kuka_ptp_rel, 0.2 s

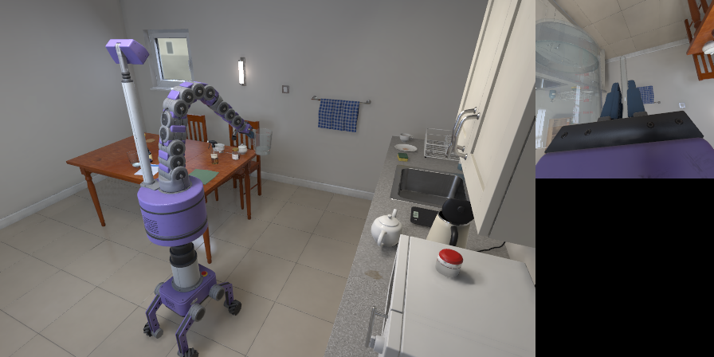R joints 10 5 0 30 8 -1 -16, 619 -105 436, 71 -12 -69, 8 99 -9, 14. Torso joints 167. Base. Camera -887 -1227 1078, 74 50 -45, 55 -84 -2

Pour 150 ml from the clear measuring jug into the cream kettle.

PTP_REL {A1 -0.04, A2 -0.03, A3 -0.04, A4 0.03, A5 0.05, A6 -0.01, A7 0.05}
GRIP(0.0)
SET_base({forward -0.8, left -20.0, turn_left -0.17})
